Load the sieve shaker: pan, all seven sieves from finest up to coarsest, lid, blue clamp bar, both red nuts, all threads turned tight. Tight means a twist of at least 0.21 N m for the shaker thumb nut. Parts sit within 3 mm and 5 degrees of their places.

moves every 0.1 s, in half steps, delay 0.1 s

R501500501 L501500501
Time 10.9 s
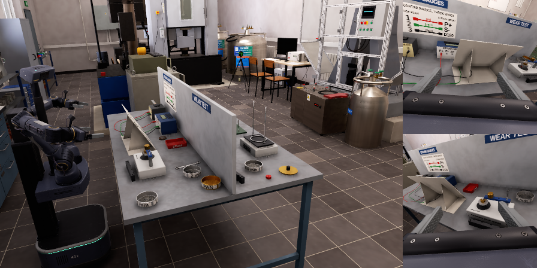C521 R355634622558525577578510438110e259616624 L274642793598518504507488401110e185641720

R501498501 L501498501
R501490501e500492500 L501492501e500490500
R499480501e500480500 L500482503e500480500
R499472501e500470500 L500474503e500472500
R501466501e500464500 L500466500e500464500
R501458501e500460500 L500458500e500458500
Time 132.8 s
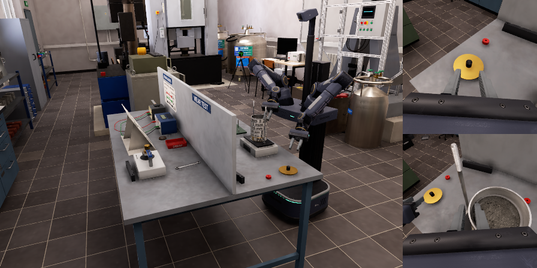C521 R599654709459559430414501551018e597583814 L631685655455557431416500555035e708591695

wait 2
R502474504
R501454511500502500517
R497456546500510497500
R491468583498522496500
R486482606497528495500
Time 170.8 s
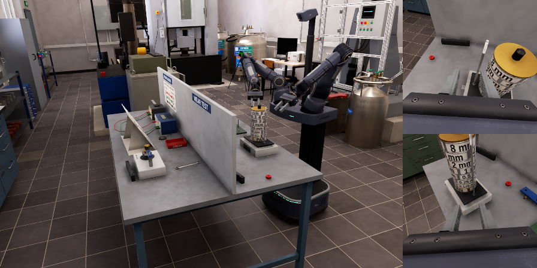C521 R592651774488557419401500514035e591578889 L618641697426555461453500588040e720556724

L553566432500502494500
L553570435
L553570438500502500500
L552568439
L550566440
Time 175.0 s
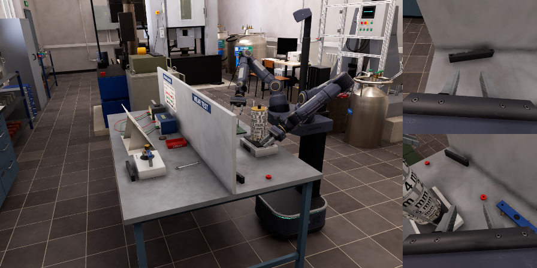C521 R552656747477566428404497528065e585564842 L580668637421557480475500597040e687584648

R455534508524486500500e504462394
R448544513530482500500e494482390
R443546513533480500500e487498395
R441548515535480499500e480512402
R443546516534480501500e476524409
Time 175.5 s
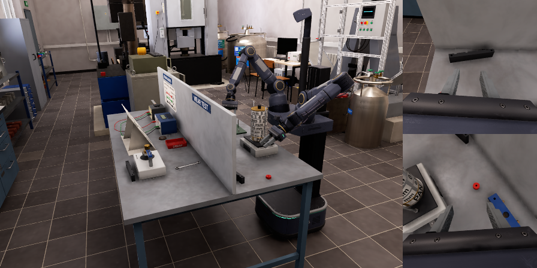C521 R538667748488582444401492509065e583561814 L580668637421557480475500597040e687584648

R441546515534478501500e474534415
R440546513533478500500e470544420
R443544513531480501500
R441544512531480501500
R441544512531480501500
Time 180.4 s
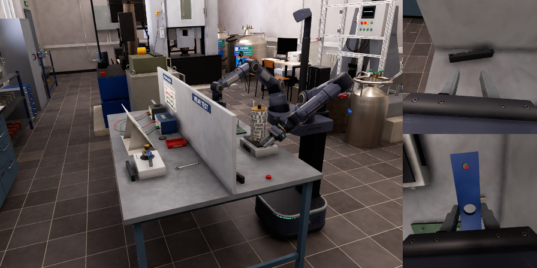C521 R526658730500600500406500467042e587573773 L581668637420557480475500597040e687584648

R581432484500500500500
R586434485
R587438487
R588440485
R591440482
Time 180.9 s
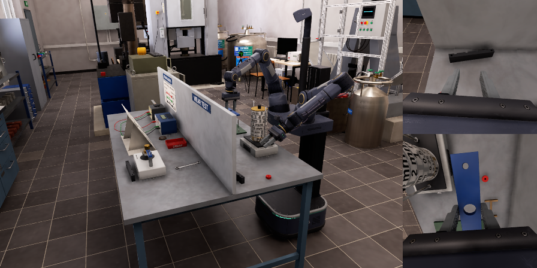C521 R548641726499600500406499467042e604558777 L580668637420557480475500597040e687584648

R591446485
R593448486
R594452485
R597454485
R596462486
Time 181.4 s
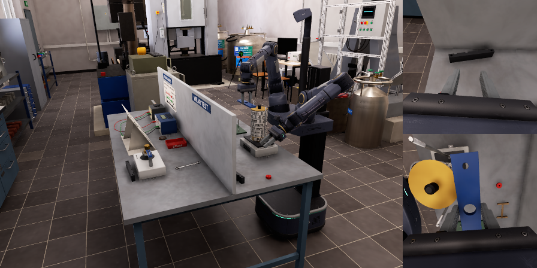C521 R574627721499600500406499467042e619549782 L580668637420557480475500597040e687584648

R591474488
R573496490
R548514494
R520514499
hold
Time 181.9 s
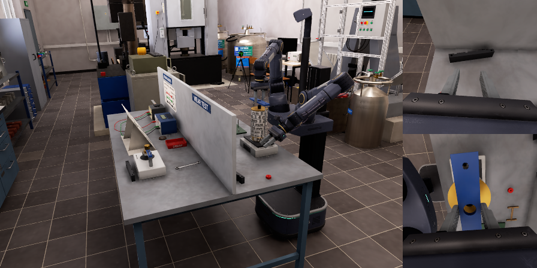C521 R590627718500600500406500467042e627547784 L580668637421557480475500597040e687584648

R502498504
hold
hold
R501502501
R501508501
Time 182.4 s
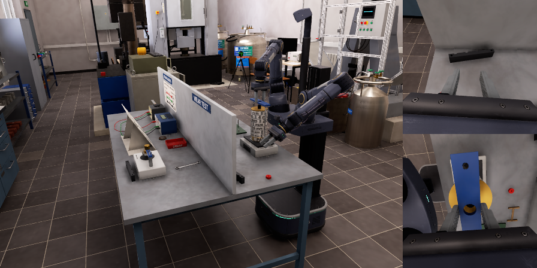C521 R590627718500600500406500467042e627547784 L580668637421557480475500597040e687584648

R500510503
R500508503
R500506503
R503506503
hold
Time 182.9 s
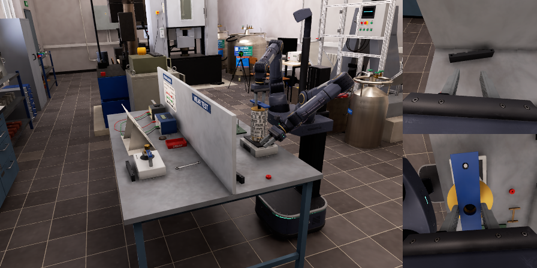C521 R590630718500600500406500467042e626547783 L580668637421557480475500597040e687584648

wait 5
R500496506
hold
hold
hold
R500506503
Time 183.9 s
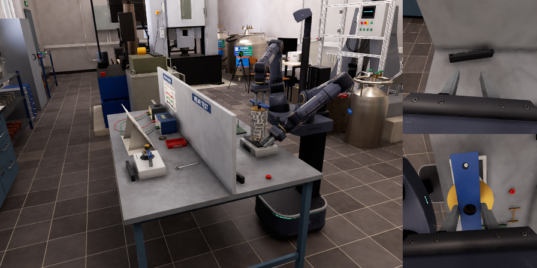C521 R590630718500600500406500467042e626547784 L580668637421557480475500597040e687584648

R500516503
R503518503
R503518503
R503516503
R500516503500500500518
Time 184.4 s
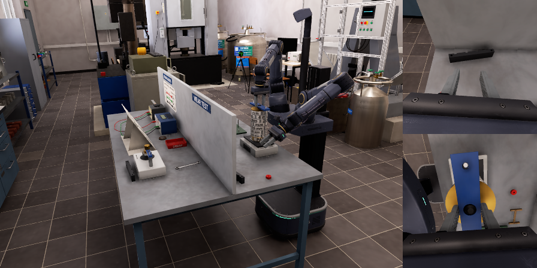C521 R590635718500600500406500467042e626548782 L580668637421557480475500597040e687584648

R500510503
hold
hold
hold
hold
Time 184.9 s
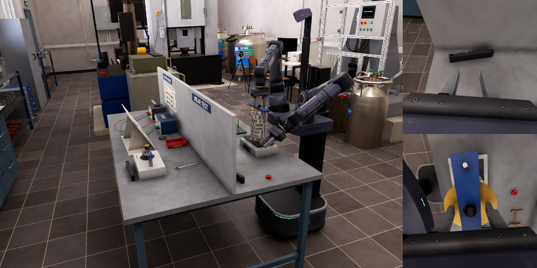C521 R590637718500600500406500467060e626548781 L580668637421557480475500597040e687584648

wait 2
R503474503 L503508497502500491513
R500452503 L504518490503500481500
R489444509496502502500 L506526484506502473500
R475450516489504503500 L507532480508502467500
R455470524479508505500 L507532477509500465500
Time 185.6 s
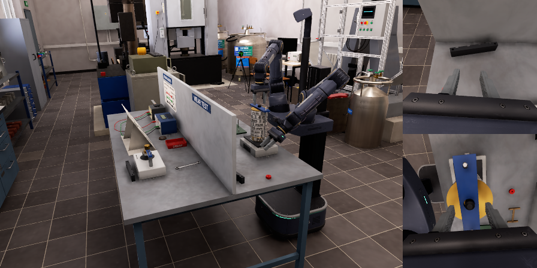C521 R588627719499600498405498468060e626546787 L581674634430569483476500597049e674575652

R434492532471512509500 L509530475508500464500
R424506537467514510500 L511530475508500464500
R424512537465514509500 L513530477507502466500
R427522537468514509500 L513532477506502463500
R431530541469518510500 L513534477506500463500
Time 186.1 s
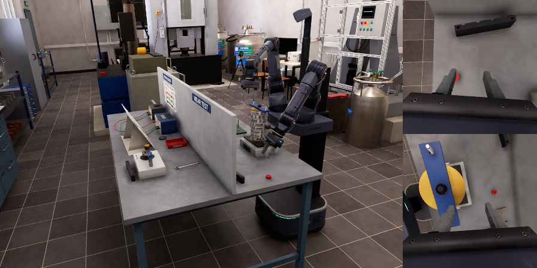C521 R570627727490595470403484481060e621543802 L583683627456589490478500597053e647569661

R436542545469520510500 L511532475506500463500
R443552546469522510500 L514532475508500464500
R452558545471524509500 L513528477507502466500
R459560546475526507500 L512528478507502466500
R470548546478524504500 L508520485506500476500
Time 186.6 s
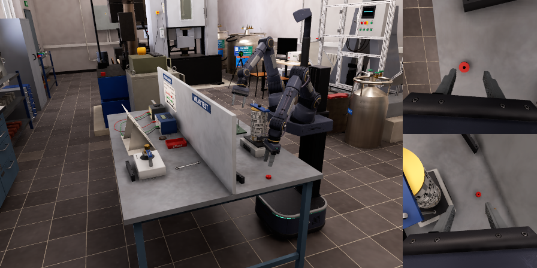C521 R554641738474583450404474507060e611544812 L586691620487599497479500598053e628578664

R478534542480522501500 L505512491503500484500
R484522542482520500500 L507506495501500490500
R487518542483518498500 L504502498500500494500
R488512540484516497500
R489510539483516495500 L501498501500500500500
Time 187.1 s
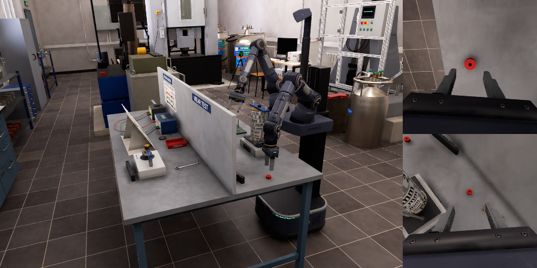C521 R548649749464573442407477529060e600550830 L587694618500600500479500598053e624583664

R489508539483516495500
R490504542481516494500
R491502546480518495500e486544584
R492502551478520494500e495550590
R492498554476520494500e502556593
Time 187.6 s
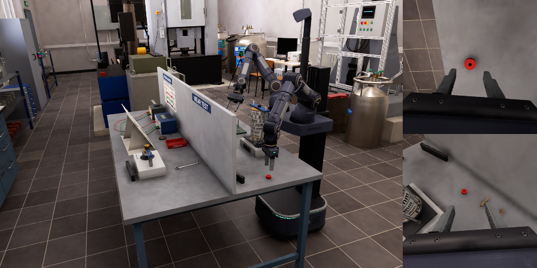C521 R545651760457565437412488547060e595562852 L587694618500600500479500598053e624583664

R492496551477520493500
R494496540483516495500
R497498521491508498500
R500498508496502499500
R501498501
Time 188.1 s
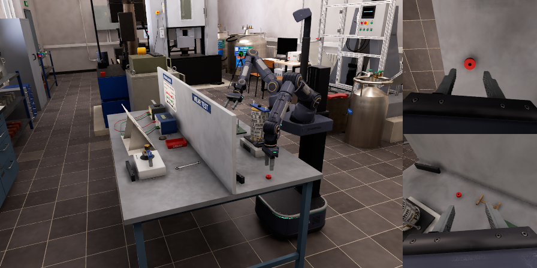C521 R543650770452557434419500559060e598570866 L587694618500600500479500598053e624583664

hold
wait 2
R503500500
hold
R503500500
R503500500
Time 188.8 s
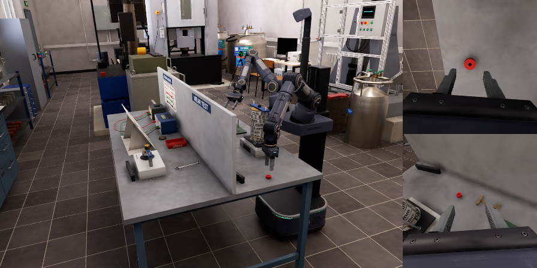C521 R544651770452557433419500559060e597570866 L587694618500600500479500598053e624583664

hold
hold
L500522500
L500548500e491536484
L500560500e489544482
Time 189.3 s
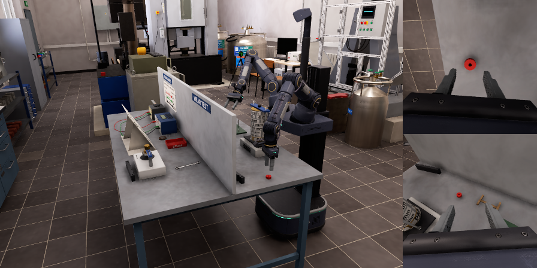C521 R544651769452557433419500559060e597570866 L587698618500600500479500598053e623586662

L500558500e486544485
L500546503e488536489
L501532501
L501516501
L501504501
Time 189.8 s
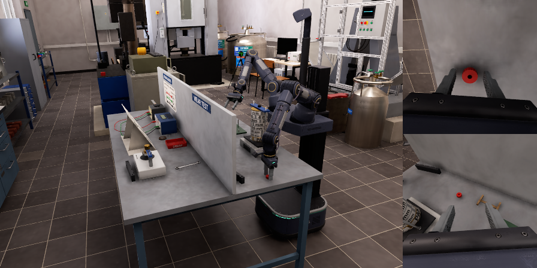C521 R544651769452557433419500559060e597570866 L587711618500600500479500598053e621594659

hold
L501498501500500500460
L503498500500500500460
L503498500500500500460
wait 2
L500498500500500500463
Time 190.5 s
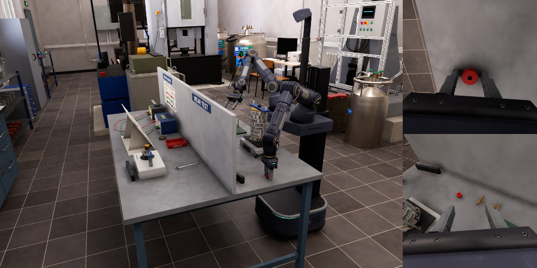C521 R544651769452557433419500559060e597570866 L587711618500600500479500598031e621594659

hold
hold
hold
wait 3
L502472504
L503444508500502500500
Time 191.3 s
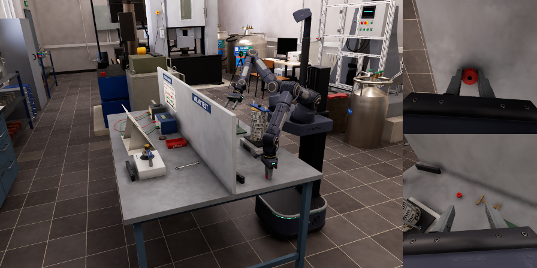C521 R544651769452557433419500559060e597570866 L587709618500600500479500598029e621593660

L504420522500506500500
L506412538500510500500
L507410552500514500500
L511414563500516500500
L511420572501516499500
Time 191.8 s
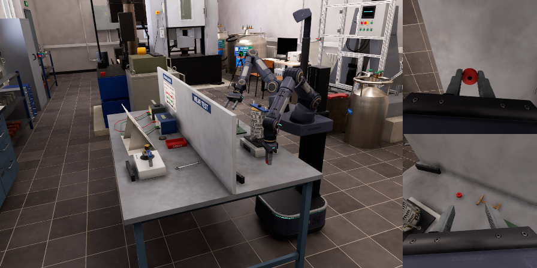C521 R544651769452557433419500559060e597570866 L588686629499600499489501599029e628573670

L510424573501516499500
L511426574501518499500e543438541
L511424574500518500500
L511428574500518500500
L510426576501518499500
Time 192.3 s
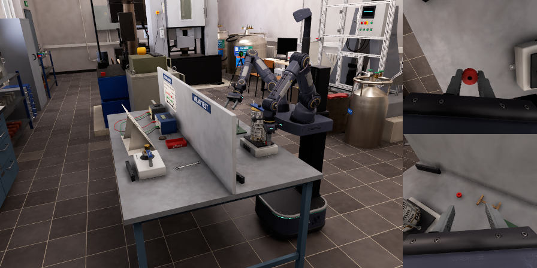C521 R544651769452557433419500559060e597570866 L591666649499600499505501600029e640556682

L510426576501518499500
L511428574500516500500
L511430574500516500500
L510428576501516499500
L509428577501516499500
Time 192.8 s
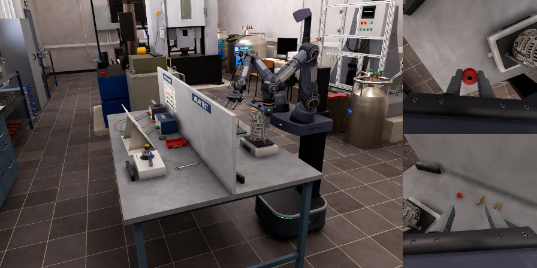C521 R544651770452557433419500559060e597570866 L593647669500600499521501598029e656546691

L509428580500518500500
L510428579500518500500
L510428579503518500500
L510430576501516499500
L508434572500514500500
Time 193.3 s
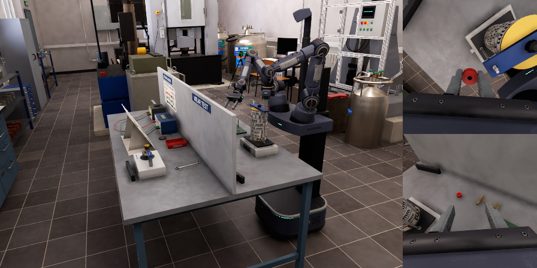C521 R544651770452557433419500559060e597570866 L595628690500600500536500593029e670544694

L508446558500512500500
L508462542501510499500
L504482522
hold
hold
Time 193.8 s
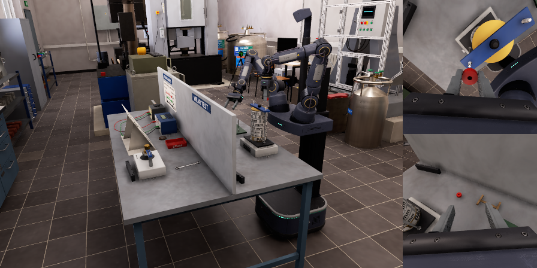C521 R543651770452557433419500559060e597570866 L596619700501600500543500590029e672544695

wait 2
L503498500
L503508500
L501524499
L501534499
L500538500
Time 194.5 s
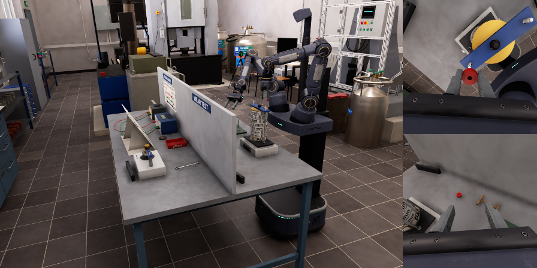C521 R544651770452557433419500559060e597570866 L596623700501600500543500590029e671544695

L500530500
L503520500
L504512498
L503510500
L503508500
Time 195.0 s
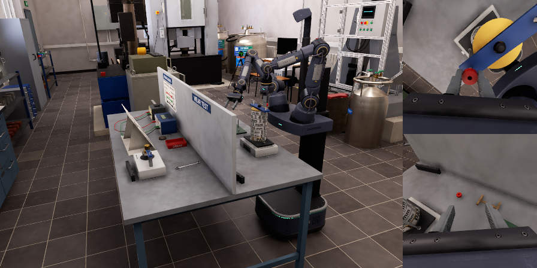C521 R544651770452557433419500559060e597570866 L596629700501600500543500590029e669544695

hold
hold
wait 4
L504500498
hold
hold
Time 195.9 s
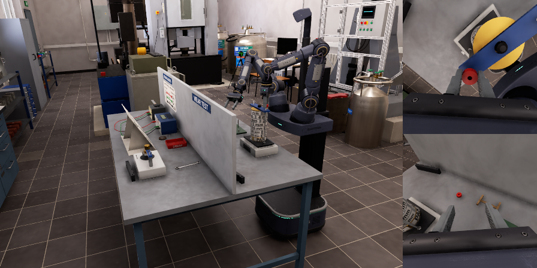C521 R544651770452557433419500559060e597570866 L596630700501600500543500590029e669544695

hold
L501504501
L501510501
L503514500
L503512500500508500500
L503506500500546500500
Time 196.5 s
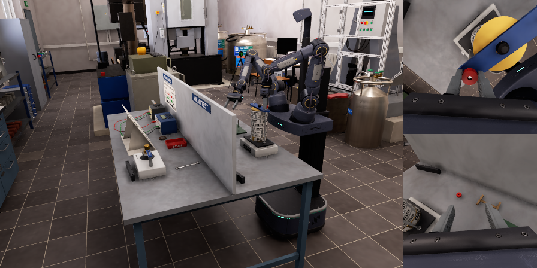C521 R544651770452557433419500559060e597570866 L596633700501600500545500589029e668544695

L503502500500586503500
L503500500501604501500
L501498499500608500500
L501498499499610499500
L501498499499610499500
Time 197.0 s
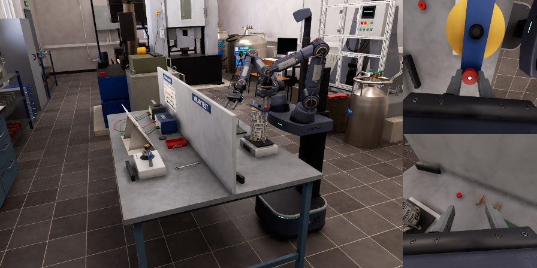C521 R544651770452557433419500559060e597570866 L596633700500600500598500518029e668544694

L501498499500610500500
L501498499500610500500
L501498499499610501500
L501498499500610500500
L501498499500610500500
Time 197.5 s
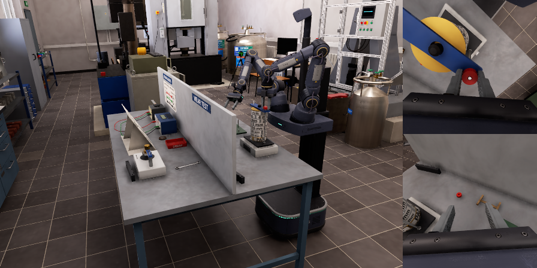C521 R544651770452557433419500559060e597570866 L597633700500600500567500426029e669544693

L500498497499612501500
L500498497499610501500
L500498497499610501500
L500498497499610501500
L500498497499610501500
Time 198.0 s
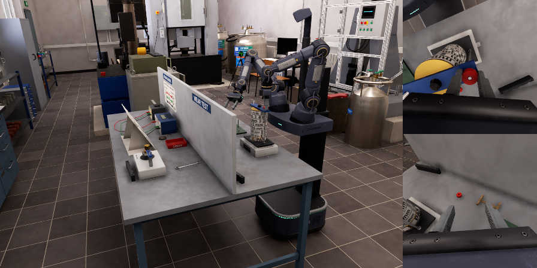C521 R544651770452557433419500559060e597570866 L597633700500600500470500404029e669545692

L499498499499610501500
L500498500499610501500
L500498500499610501500
L500498500499610501500
L500498500499610501500
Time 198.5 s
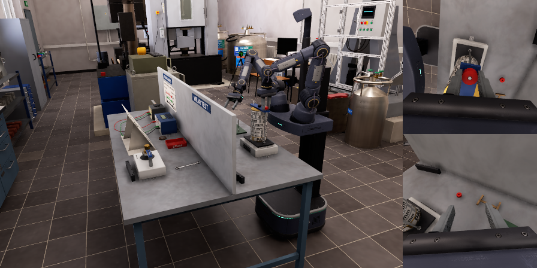C521 R544651769452557433419500559060e597570866 L597633700500600500403500476029e668545691

L500498500499610501500
L500498500499612501500
L500498500500612500500
L500498500500612500500
L500498500500612500500
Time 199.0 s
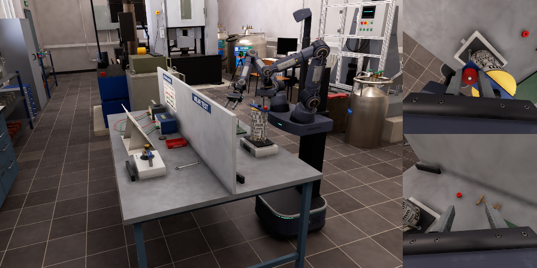C521 R544651770452557433419500559060e597570866 L596633700500600500430500572029e668545690

L501498501500608500500
L501498501500604500510
L503498500500564500509
L503498500500522500500
hold
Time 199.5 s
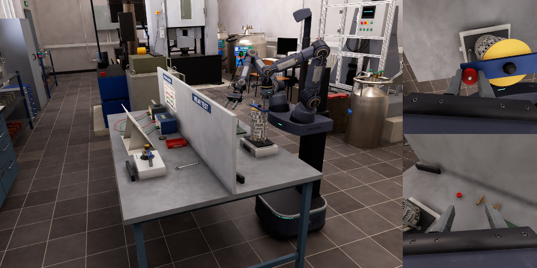C521 R544651770452557433419500559060e597570866 L596633700500600500492500600036e668545690

hold
hold
L503500500500492500500
L503500500500456500500
L503498500500418500500
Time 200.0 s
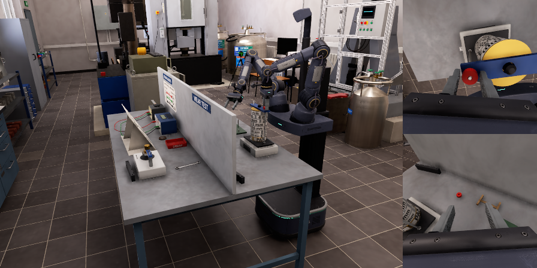C521 R544651770452557433419500559060e597570866 L596633700500600500479500598038e668545690

L501498501499398501500
L501498499499394501500
L503500500501394501500
L503500500501396501500
L503498500500392500500
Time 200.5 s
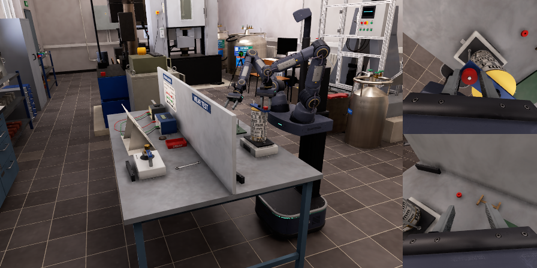C521 R544651770452557433419500559060e597570866 L596633700500600500407500538038e669545691

L501498499500394500500
L501498501500396500500
L501500501500396500500
L503500500500394500500
L503498500501396501500
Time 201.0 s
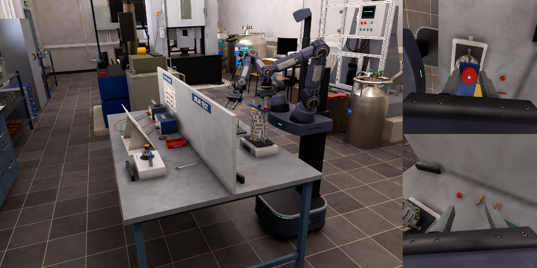C521 R544651770452557433419500559060e597570866 L596633700500600500417500444038e668545691

L503498500501394501500
L503498500500394500500
L503500500500396500500
L501500501500394500500
L503498500500394500500
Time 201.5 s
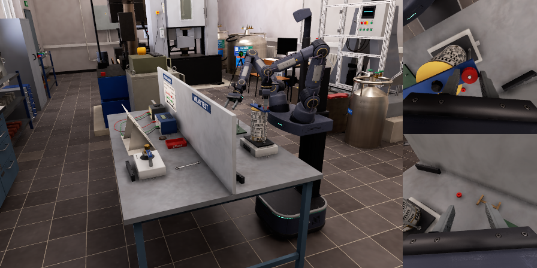C521 R544651770452557433419500559060e597570866 L596633700500600500502500400038e668544692

L501498499500394500500
L501498499501394501500
L501500501501396501500
L503498500500394500500
L503498500500396500500
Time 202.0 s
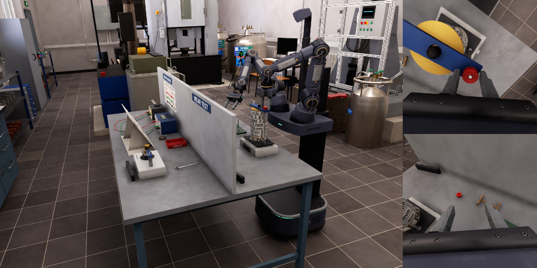C521 R544651770452557433419500559060e597570866 L596633700500600500585500447038e668544693

L503498500500396500500
L503500500500394500500
L503500500500392500500
L501498501500394503500
L503498500500396503500
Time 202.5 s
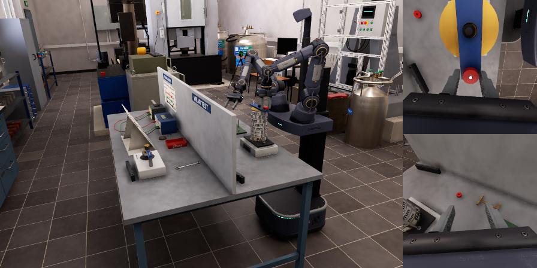C521 R544651770452557433419500559060e597570866 L596633700500600500591500541038e668544694

L503498500500396500500
L503500500501396499500
L501500501500402500500
L503498500500436500500
L503498500
